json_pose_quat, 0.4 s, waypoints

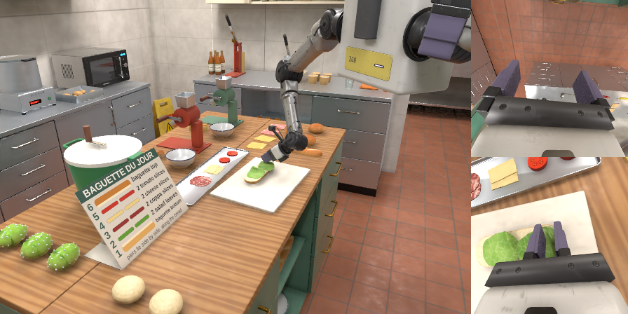R 209 -434 66, 49 -62 -61, -78 -62 0, 18. L 374 503 663, 13 -9 -99, -78 -63 -5, 94. Base. Camera 815 902 732, -30 -86 -41, -94 33 -1
{"right": {"position": [0.209, -0.434, 0.066], "rotation": [0.192, 0.809, -0.390, 0.396], "gripper": 0.018}, "left": {"position": [0.374, 0.503, 0.663], "rotation": [0.011, 0.898, -0.432, 0.079], "gripper": 0.094}, "base": [0.000, 0.000, 0.000]}

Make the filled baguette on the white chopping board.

{"right": {"position": [0.212, -0.434, 0.075], "rotation": [0.191, 0.812, -0.385, 0.396], "gripper": 0.020}}
